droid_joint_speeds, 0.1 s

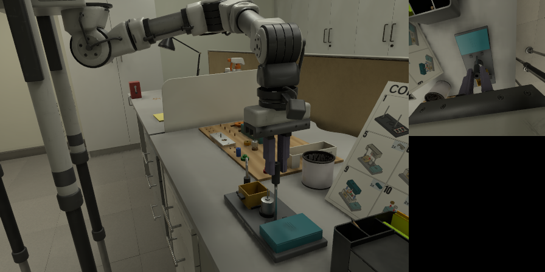R joints 12 102 104 94 79 76 -12, 538 -455 141, 0 0 -100, -100 0 0, 15. Torso joints 650. Base. Camera 263 -887 382, 28 90 -32, 94 -32 -7

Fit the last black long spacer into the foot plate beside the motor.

[0.00, -0.02, 0.02, 0.00, 0.02, -0.02, -0.01, 0.90, 0.000, 0.000, 0.000, 0.00]
